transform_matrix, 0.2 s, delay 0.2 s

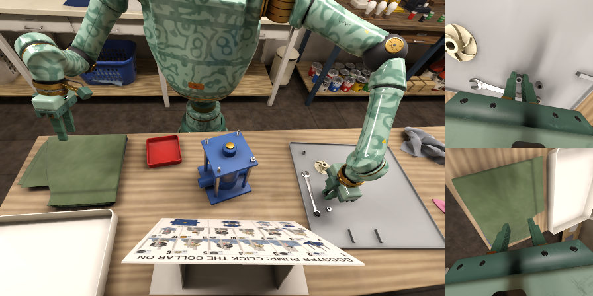R 446 -315 172, 34 -2 -94, 91 25 33, 38. L 428 518 23, -1 0 -100, 97 24 -1, 12. Base. Camera 770 148 660, -59 -2 -81, -14 99 8
right matrix: -0.224 0.913 0.341 0.446 0.969 0.246 -0.024 -0.315 -0.105 0.325 -0.940 0.172; gripper: 0.038
left matrix: -0.242 0.970 -0.012 0.428 0.970 0.242 0.002 0.518 0.005 -0.012 -1.000 0.023; gripper: 0.012
base: 0.000 0.000 0.000

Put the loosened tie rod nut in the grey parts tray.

right matrix: -0.223 0.913 0.341 0.445 0.969 0.246 -0.023 -0.315 -0.105 0.326 -0.940 0.172
left matrix: -0.242 0.970 -0.004 0.428 0.970 0.242 0.002 0.519 0.003 -0.003 -1.000 0.014; gripper: 0.024
